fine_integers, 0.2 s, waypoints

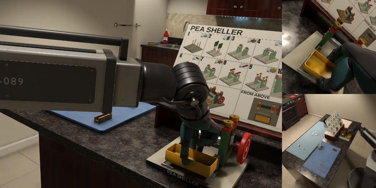R 590 -219 61, 0 0 -100, 98 20 0, 49, tips 15 14 122, 24 78 123, 7 78 123, -8 29 71, -16 29 62. Base. Camera 88 -541 381, 67 69 -29, 73 -68 7
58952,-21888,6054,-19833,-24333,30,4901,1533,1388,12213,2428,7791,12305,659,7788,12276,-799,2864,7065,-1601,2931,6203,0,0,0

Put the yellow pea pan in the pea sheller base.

59053,-21785,6219,-20135,-24484,82,3440,1607,2806,11952,2353,6977,12239,620,6943,12101,-823,2852,6837,-1532,2992,6375,-1,4,4
